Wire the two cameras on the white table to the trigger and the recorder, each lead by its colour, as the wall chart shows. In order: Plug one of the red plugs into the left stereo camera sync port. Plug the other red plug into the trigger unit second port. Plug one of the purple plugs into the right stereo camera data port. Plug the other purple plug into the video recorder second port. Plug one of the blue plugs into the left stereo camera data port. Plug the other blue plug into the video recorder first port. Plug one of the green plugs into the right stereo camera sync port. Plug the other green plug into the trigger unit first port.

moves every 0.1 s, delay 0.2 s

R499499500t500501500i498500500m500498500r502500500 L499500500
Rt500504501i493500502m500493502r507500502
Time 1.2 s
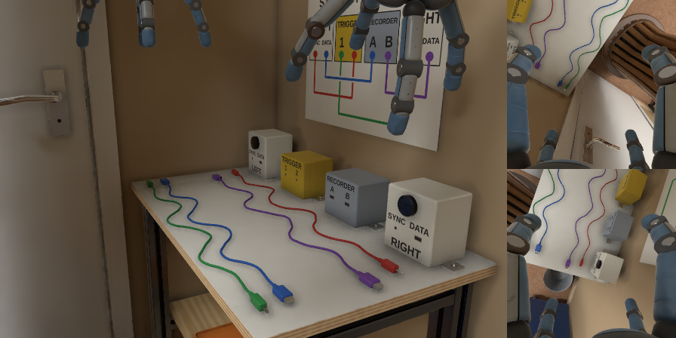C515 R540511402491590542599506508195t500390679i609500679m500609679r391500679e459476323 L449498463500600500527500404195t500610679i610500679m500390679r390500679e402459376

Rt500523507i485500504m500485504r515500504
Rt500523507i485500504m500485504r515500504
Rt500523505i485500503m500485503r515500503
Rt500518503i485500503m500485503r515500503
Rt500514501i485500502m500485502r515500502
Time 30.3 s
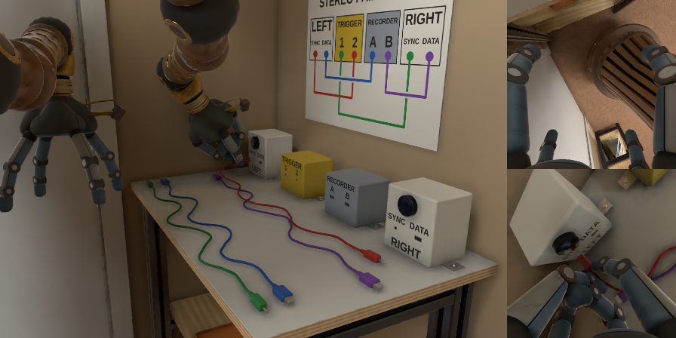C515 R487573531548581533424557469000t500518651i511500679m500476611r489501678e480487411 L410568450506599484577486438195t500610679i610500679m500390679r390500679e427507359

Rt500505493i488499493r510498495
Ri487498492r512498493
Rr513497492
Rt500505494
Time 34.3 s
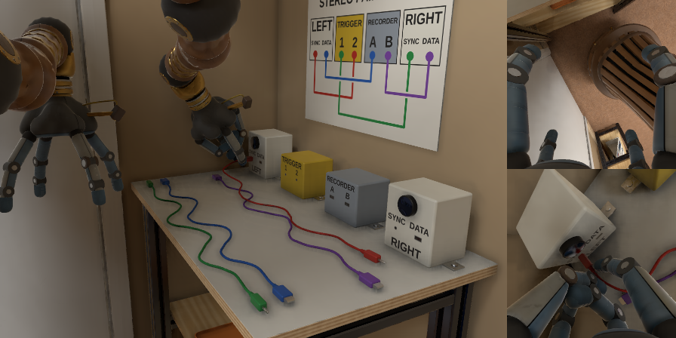C515 R489571532548581533424557469000t500518650i518503679m500476611r483504678e481487411 L410568450506599484577486438195t500610679i610500679m500390679r390500679e427507359

hold
Ri500499500r500499500
Rt500505495
Rt500505496
hold
Rt500504496
Rt500504496
R499496498t500505495
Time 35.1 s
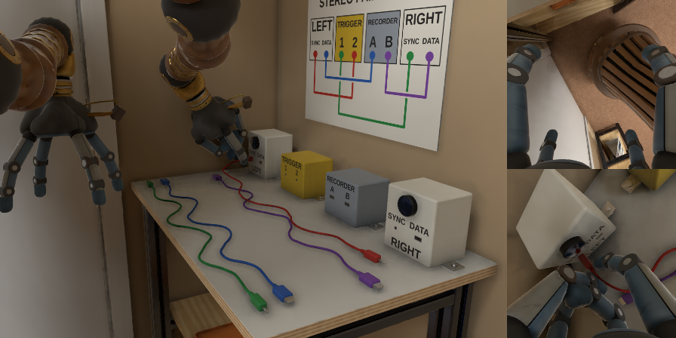C515 R489571532548581533424557469000t500518651i520500679m500476611r480500679e481487411 L410569450506599484577486438195t500610679i610500679m500390679r390500679e427507359

R498493497t500505493
R499489494500501500500
R501486489500503500500t500505493e513500496
R505485480500506500500t500505494
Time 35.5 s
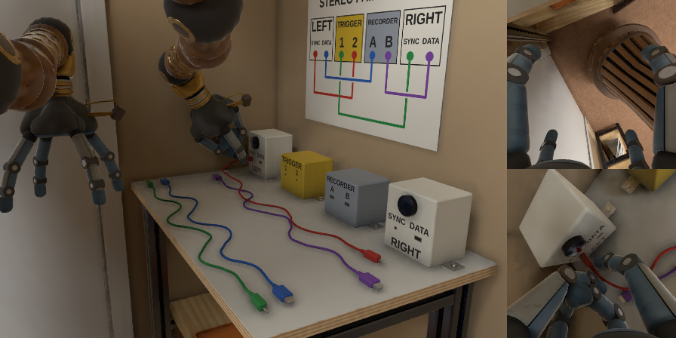C515 R488569531548581533424557469000t500518649i520500679m500476611r480500679e482487410 L410569450506599484577485438195t500610679i610500679m500390679r390500679e427507359

R509486470499509500500
R514489461498512501500
R518491455498515500500t500505495
R521494452498516500500t500505496
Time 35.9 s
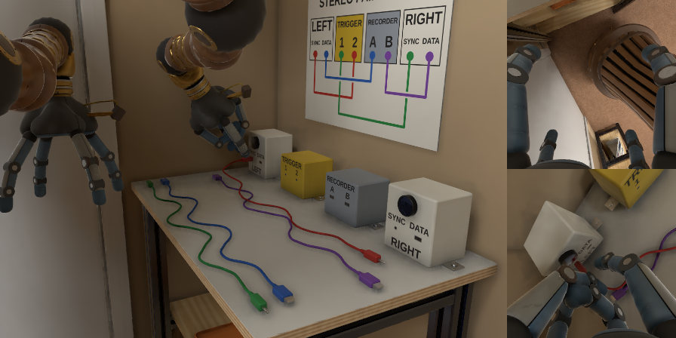C515 R492563519551582527420556478000t500519649i520500679m500476611r480500679e492492403 L410569450506599484577485438195t500610679i610500679m500390679r390500679e427507359

R521496450498516500500
R521497450498517500500t500504496
R521497451497517500500t500504496
R521498451497517499500t500505495
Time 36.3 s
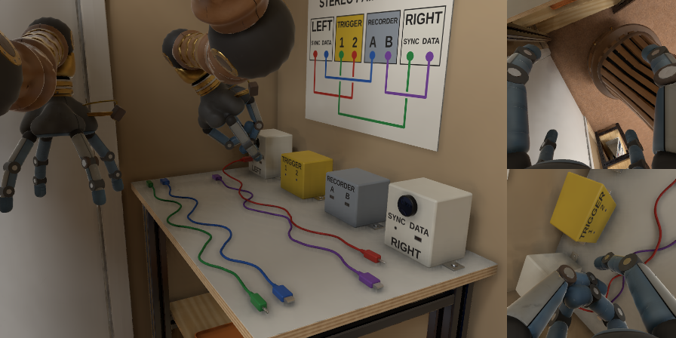C515 R501561498555583513417555497000t500518651i520500679m500476611r480500679e499500391 L410568449506599484577485438195t500610679i610500679m500390679r390500679e427507359

R521499451497517499500t500505493
R521500450497517500500
R521499451497517500500t500505493
R517500459497514499500e508507481
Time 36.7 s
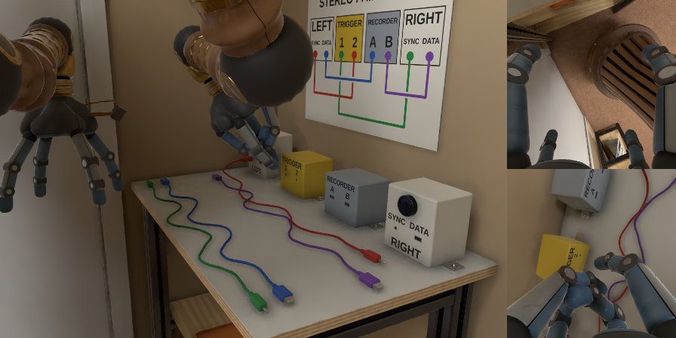C515 R511560477555583498418555515000t500518649i520500679m500476611r480500679e503507379 L410568449506599484577485438195t500610679i610500679m500390679r390500679e427507359

R513500469498511499500e524490491
R511501473498510500500e544471499
R514501471498510500500t500505495e549464500
R518502462498513501500t500505496e546465494
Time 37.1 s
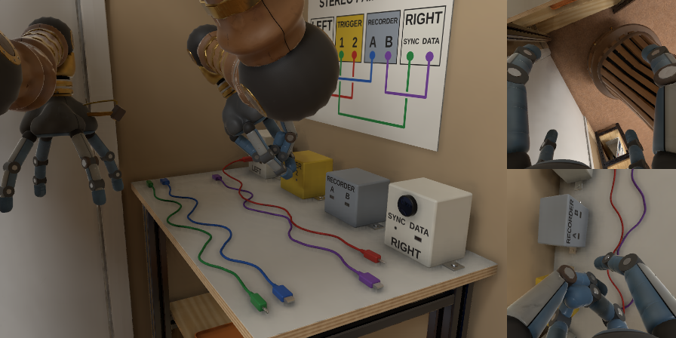C515 R516560463555583488422556527000t500518648i520500679m500476611r480500679e508508373 L410568449506599484577486438195t500610679i610500679m500390679r390500679e427507359

R520502454497516502500e542469487
R521503450497517502500t500505496e536475481
R521505450497517501500t500504496e528483477
R521508452497517501500t500504497e522489474
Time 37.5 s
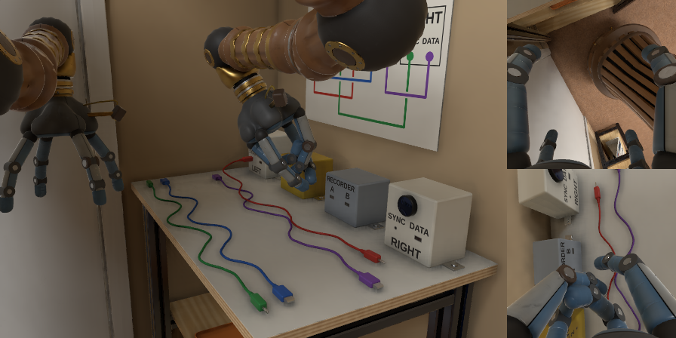C515 R525562443551583475429556543000t500518651i520500679m500476610r480500679e532492366 L410568449506599484577486438195t500610679i610500679m500390679r390500679e427507359

R520510454498516502500t500505495e518493473
R518510459498515501500t500505493e518490476
R515509465498513501500t500505493e517486484
R511506475498509501500t500505493e512487490
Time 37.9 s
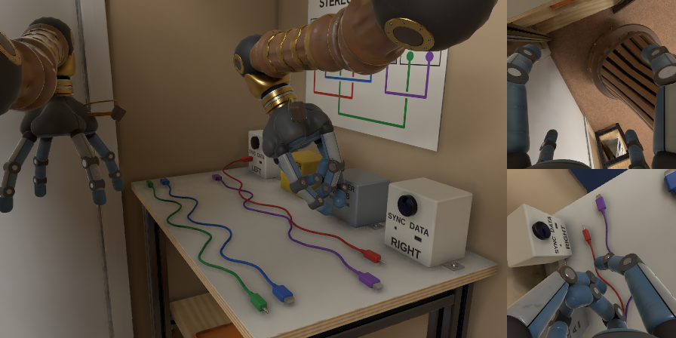C515 R534566423543582463440557557000t500518651i520500679m500476611r480500679e541488354 L410568449506599484577486438195t500610679i610500679m500390679r390500679e427507359

R507503485499506500500e507491495
R502502493499503500500
hold
hold
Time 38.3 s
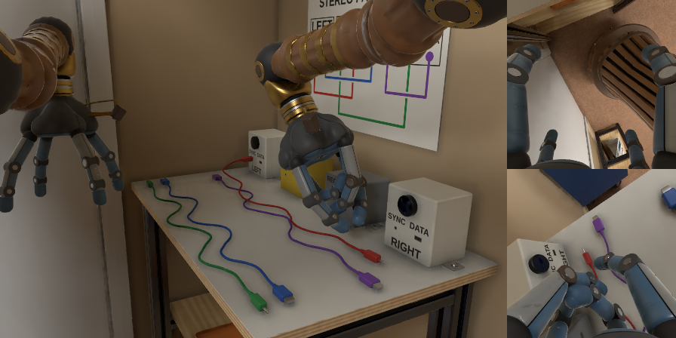C515 R537568415539582458445557561000t500518649i520500679m500476611r480500679e545484351 L410568449506599484577486438195t500610679i610500679m500390679r390500679e427507359

Rt500505495
Rt500505496
Rt500505496
R498499501t500504496
Rt500504497
Rt500505495
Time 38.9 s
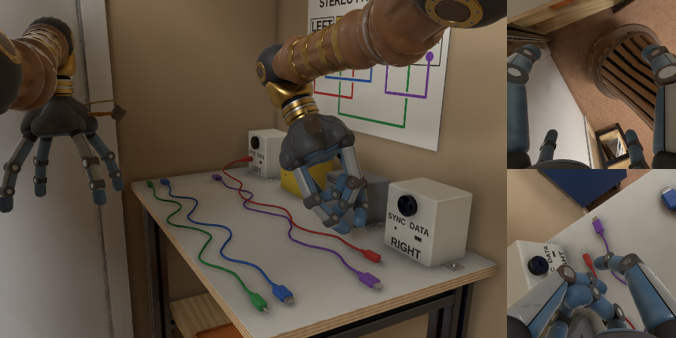C515 R537568415538582457445557561000t500518651i520500679m500476610r480500679e545484351 L410568449506599485577486438195t500610679i610500679m500390679r390500679e427507359

Rt500505493
Rt500505493
Rt500505493
R501501499500499500500e503495502
R504504498500497500500e507489503
R508509496500495500500e509484503
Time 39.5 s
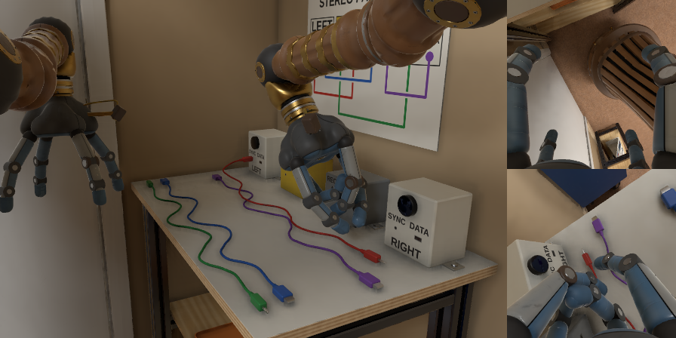C515 R537569415538582458445557561000t500518649i520500679m500476611r480500679e545484351 L410568449506599484577486438195t500610679i610500679m500390679r390500679e427507359

R511513494500494500500e510481503
R512514494500494500500t500505495e509483502
R510514494500494500500t500505496e506491499
R507512496t500505496e502498498
